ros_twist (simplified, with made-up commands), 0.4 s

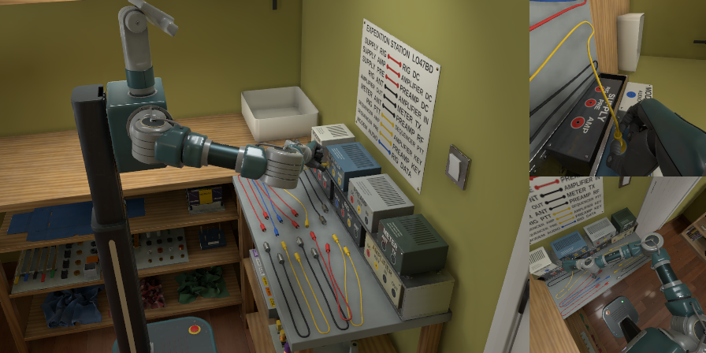R 633 93 131, 80 2 -60, 1 100 4, 2, tips 19 34 107, 19 57 108, 6 44 70, -10 40 62, -21 39 56. Base. Camera 71 -1412 1031, 19 84 -51, 97 -23 -1

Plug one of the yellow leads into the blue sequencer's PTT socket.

twist: {linear: {x: 0.023, y: -0.002, z: 0.012}, angular: {x: 0.02, y: -0.01, z: 0.12}}
gripper: {position: 0.000}
thumb: {thumb_x: 0.000, thumb_y: 0.000, thumb_z: 0.000}
index: {index_x: 0.000, index_y: 0.000, index_z: 0.000}
middle: {middle_x: 0.000, middle_y: 0.000, middle_z: -0.009}
ring: {ring_x: 0.000, ring_y: 0.002, ring_z: -0.008}
little: {little_x: -0.002, little_y: 0.001, little_z: -0.005}
cmd_vel: {linear: {x: -0.001, y: 0.000}, angular: {z: 0.002}}
